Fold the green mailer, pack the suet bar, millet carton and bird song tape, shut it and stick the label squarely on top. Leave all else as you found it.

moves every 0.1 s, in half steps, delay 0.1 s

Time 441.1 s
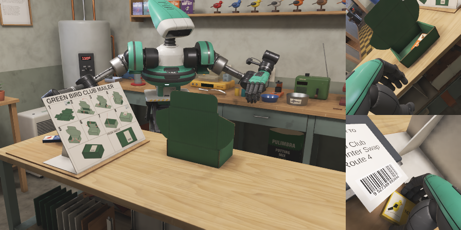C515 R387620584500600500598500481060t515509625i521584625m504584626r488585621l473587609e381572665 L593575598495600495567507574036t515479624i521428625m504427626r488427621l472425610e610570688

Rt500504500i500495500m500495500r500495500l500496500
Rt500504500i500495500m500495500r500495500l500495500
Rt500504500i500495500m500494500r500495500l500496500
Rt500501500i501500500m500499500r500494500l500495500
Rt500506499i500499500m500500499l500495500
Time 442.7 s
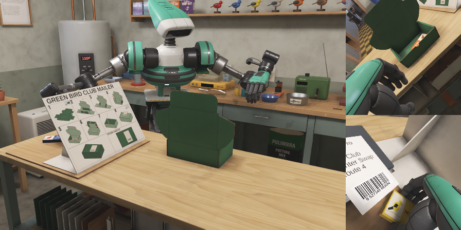C515 R387610583500600500598500481051t515512624i521578626m504578626r487578622l472575609e379568665 L593575598495600495567507574036t515479624i521428625m504427626r488427621l472425610e610570688

R496424499
R494416500
R496414501
R497412503
R496412501
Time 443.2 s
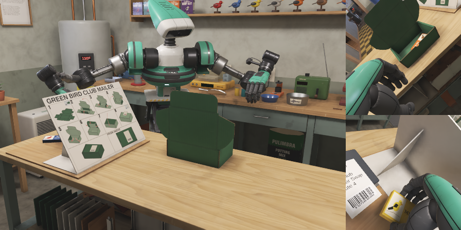C515 R386588583500600500598500481051t515512624i521578626m504578626r487578622l472575609e377561662 L593575598495600495567507574036t515479624i521428625m504427626r488427621l472425610e610570688

R494412503e494458486
R497418503e492452492
R497446503e494468494
hold
hold
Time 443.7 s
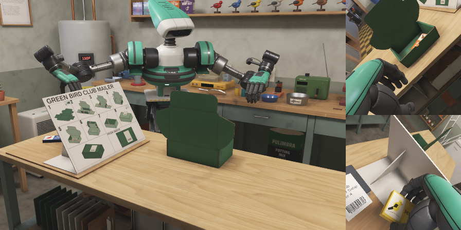C515 R385572584500600500598500480051t515512624i521578626m504578626r487578622l472575609e376554660 L593575599495600495567507574036t515479624i521428625m504427626r488427621l472425610e610570688

hold
hold
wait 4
R503498500e497492503
Re490478510
Re487470513
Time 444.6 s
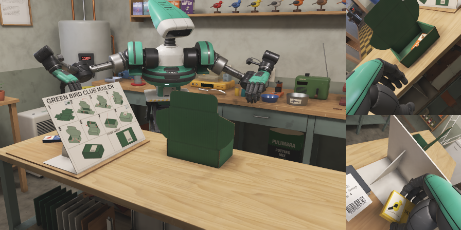C515 R385572584500600500598500481051t515512624i521578626m504578626r487578622l472575609e375552661 L593575598495600495567507574036t515479624i521428625m504427626r488427621l472425610e610570688

R499500501e487468513
Re490470510
Re492472511
Re494478508
Re496482504
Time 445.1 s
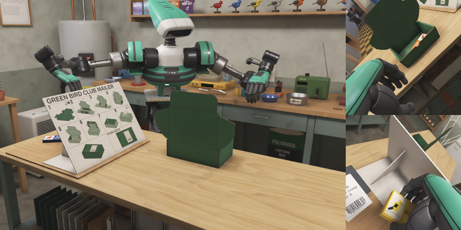C515 R385572584500600500598500480051t515512624i521578626m504578626r487578622l472575609e373545663 L593575598495600495567507574036t515479624i521428625m504427626r488427621l472425610e610570688

Re496480504
hold
Re496482504
hold
Re497484503
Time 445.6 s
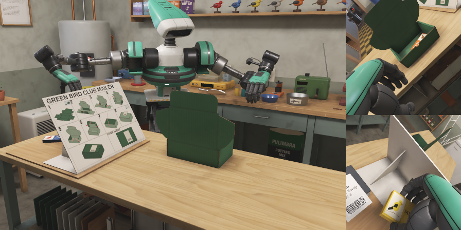C515 R385572584500600500598500480051t515512624i521578626m504578626r487578622l472575609e372540664 L593575598495600495567507574036t515479624i521428625m504427626r488427621l472425610e610570688

R501492504497500500500
R504450518483512494500
R511410537470524487500
R516386547463530486500e469486610
R521388547462530484500e479498600
